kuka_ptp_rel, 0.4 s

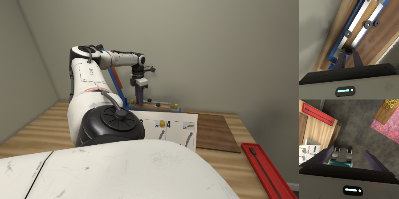R joints 127 14 -84 67 -60 116 -118, 435 -72 460, 0 0 -100, 0 -100 0, 128. L joints 65 112 -85 67 106 -78 154, 149 762 120, -1 0 -100, 35 -94 0, 25. Torso joints 392. Base. Head 80 32. Camera 86 88 563, 15 83 -53, 98 -18 0

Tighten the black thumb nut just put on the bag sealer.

L: PTP_REL {A1 0.71, A2 0.01, A3 -0.35, A4 -0.02, A5 -0.32, A6 -0.23, A7 -11.45}
L: GRIP(12.7)
